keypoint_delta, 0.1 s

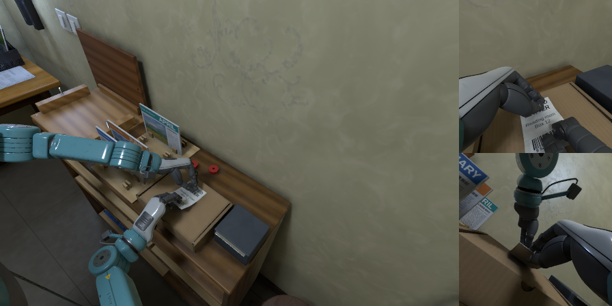R -127 613 381, 47 55 69, 35 -83 44, 0, tips 15 41 125, 21 54 125, 4 54 125. L -77 618 437, 47 82 -31, -63 7 -78, 0, tips 14 -40 124, 22 -49 125, 5 -50 125. Base. Camera 700, 4 72 69, 100 -6 0

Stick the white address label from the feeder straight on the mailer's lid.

R500501500498504497502496501t500503499i500499500m500500499 L500512499501499501501499501t501496499i501498500m500501500 B500500500
